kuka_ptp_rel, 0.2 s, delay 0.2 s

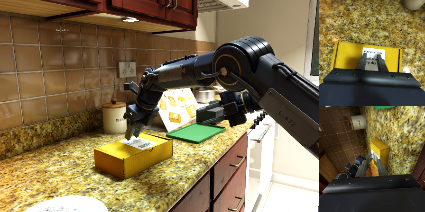R joints 43 76 101 131 -139 88 164, 509 -108 155, 92 16 -36, -37 4 -93, 30. L joints -25 61 -7 45 -23 52 21, 725 3 89, 50 -6 -86, -12 -99 0, 30. Torso joints 498. Base. Camera 206 634 341, 53 -83 -19, -84 -54 -2

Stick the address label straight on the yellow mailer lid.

L: PTP_REL {A1 -0.22, A2 -0.69, A3 0.01, A4 0.26, A5 0.03, A6 0.47, A7 -0.04}
